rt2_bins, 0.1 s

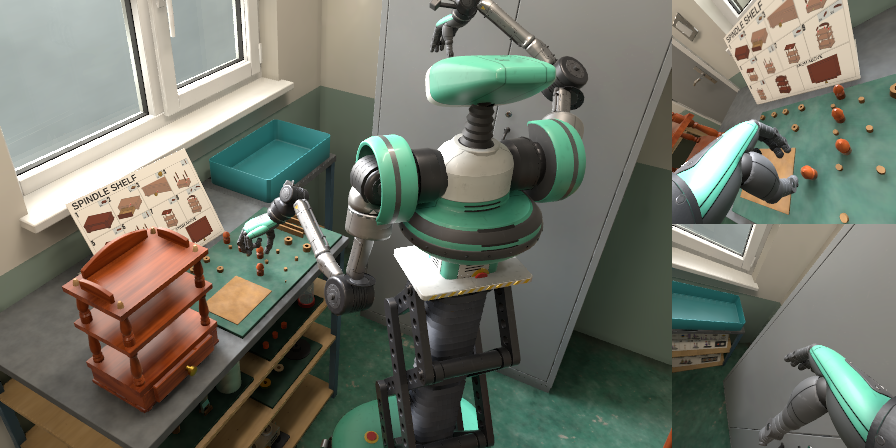R 556 -169 571, 0 0 -100, 100 0 0, 96, tips 15 -12 123, 21 106 124, 4 106 125, -13 107 122, -28 104 102. L 336 444 106, -1 2 -100, -25 -97 -2, 34, tips 15 -22 124, 23 -71 126, 7 -71 125, -10 -40 66, -22 -39 59. Base. Camera -981 619 1112, 79 -24 -57, -27 -96 3

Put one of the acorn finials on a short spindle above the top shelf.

0 128 128 128 128 128 128 0 128 128 128 128 128 128 128 128 128 128 128 128 128 128 128 128 127 123 127 128 128 166 128 128 128 128 128 128 128 128 128 128 128 128 128 128 128 128 128 128
